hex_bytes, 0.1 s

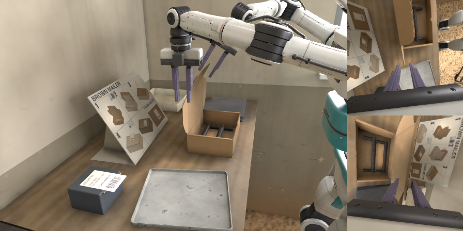R 125 252 1055, -49 85 17, -81 -52 28, 42. L 19 286 821, 1 100 3, 95 0 -33, 30. Base. Camera 537, -2 39 92, 100 5 0

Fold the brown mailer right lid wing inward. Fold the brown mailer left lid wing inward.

7EC7FE8018067FB7FB9BE800800800800800800C34800800800
